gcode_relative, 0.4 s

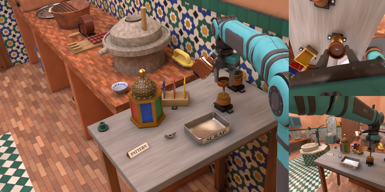R 586 -368 134, 0 1 -100, -98 -21 -1, 51. Camera -129 570 843, 67 -50 -54, -65 -75 -11

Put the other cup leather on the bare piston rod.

G91 G1 X-1.9 Y-0.5 Z-7.3 A0.7 B-4.7 C-0.1 S41.0
